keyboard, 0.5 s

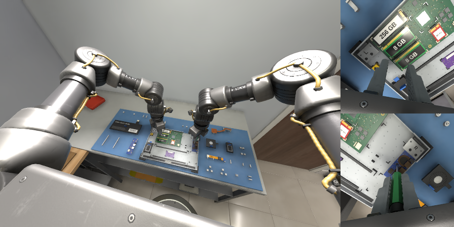R 150 579 337, 0 100 0, 76 0 66, 16. L -68 595 395, 0 100 0, 37 0 -93, 30. Base. Head 14 48. Camera 694, 0 74 67, 100 0 0

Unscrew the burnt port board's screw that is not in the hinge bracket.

R> q60 x16
